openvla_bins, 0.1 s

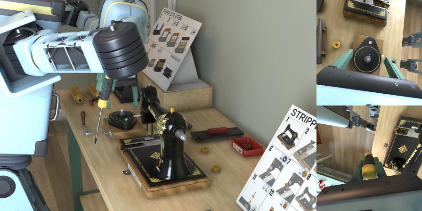R -145 -53 1301, -20 94 27, 71 -5 70, 29. L -130 -3 1707, 12 98 -17, -96 7 -28, 90. Base. Camera 696, 0 -94 -35

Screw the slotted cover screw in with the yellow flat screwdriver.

122 122 145 132 112 122 0 128 125 127 113 130 126 115 128 128 128
